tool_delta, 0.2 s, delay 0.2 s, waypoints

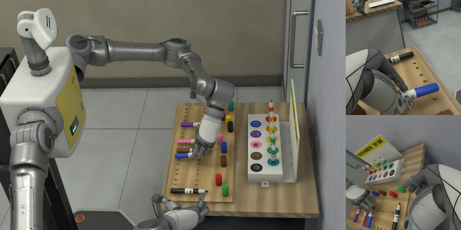R -84 1092 982, -18 32 93, 94 34 6, 104, tips 9 -10 133, 25 112 135, 6 113 135, -11 113 131. L -45 1216 1293, -39 92 6, 11 -1 99, 5, tips 16 -36 135, 17 -66 136, 7 -47 78, -10 -43 69. Base. Camera 1269, -6 63 78, 100 10 0

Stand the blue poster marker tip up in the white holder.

R500500500499500501500t500500500i500500500m500500500r500500500 L505507471500487498495t501498500i500503500m500499501r500500501 B500500500
